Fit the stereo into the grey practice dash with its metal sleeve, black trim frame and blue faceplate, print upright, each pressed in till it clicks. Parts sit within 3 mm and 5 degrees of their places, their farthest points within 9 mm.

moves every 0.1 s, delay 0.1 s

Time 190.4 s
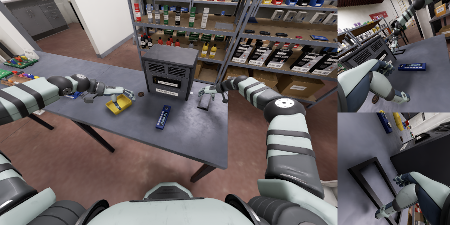C553 R563634390508597525408497540081t512492604i518588605m503588605r490588602e585566303 L442603345537591484420523445069t512502604i518420606m503420605r490419602e388546273

R500505498 L485498497500497499500
L495499498
hold
hold
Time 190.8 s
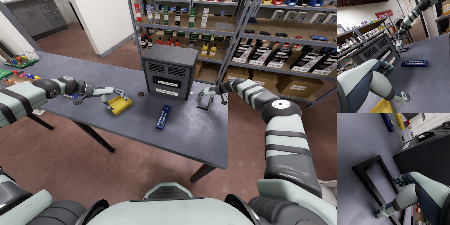C553 R563636390508597525408497540081t512492604i518588605m503588605r490588602e585567304 L434602344540591486423525441069t512502604i518420606m503420605r490419602e385547269

hold
hold
L501499499
R501499499 L502499499
hold
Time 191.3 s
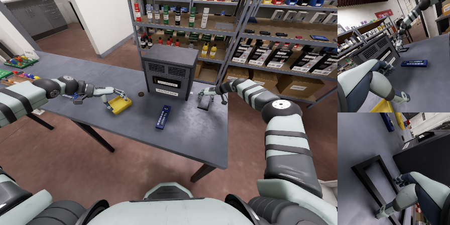C553 R563636390508597525408497540081t512492604i518588605m503588605r490588602e585567304 L434602344540591486423525441069t512502604i518420606m503420605r490419602e385547269

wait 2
Rt500506501i500496501m500496501r500496500
Rt500509501i500493501m500492501r500492500
Rt500506500i500491500m500490500r500490500
Rt500504500i500491500m500490500r500494500
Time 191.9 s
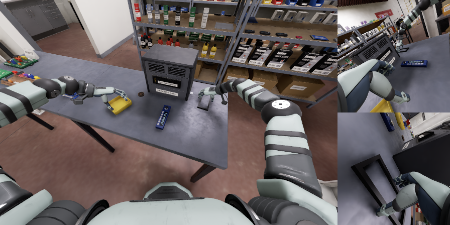C553 R563636390508597525408497540074t513497605i518583606m503584606r490584602e585567304 L434602344540591486423525441069t512502604i518420606m503420605r490419602e385547269

Ri500500499m500496500r500495500
Rt500508501i500499500m500500499r500496500
Rt501525500i500490501m500496500
Rt502538496i499480500m500490499
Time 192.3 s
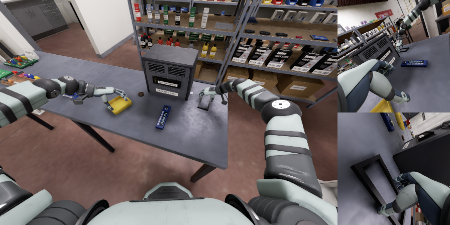C553 R563636390508597525408497540068t513498604i518579605m503578605r490576602e585567304 L434602344540591486423525441069t512502604i518420606m503420605r490419602e385547269

Rt502540493i499477499m500487499
Ri499476499m500486499r500498500
Ri500475499m500485499
Rr500493500
hold
R501497498501503502500
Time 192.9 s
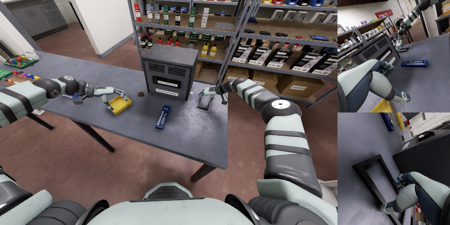C553 R563636390508597525408497540064t513502605i518578605m503579605r490574602e585567304 L434602344540591486423525441069t512502604i518420606m503420605r490419602e385547269

R501493498502509507500
R501486497503515512500
R500479495503519516500
R496474492503520519500
